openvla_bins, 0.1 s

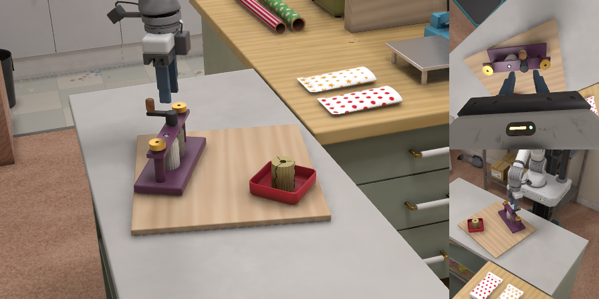R -103 -108 1382, 5 88 47, 21 -47 86, 38. Camera 708, -4 -88 -47

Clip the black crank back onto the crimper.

124 122 122 131 130 123 88
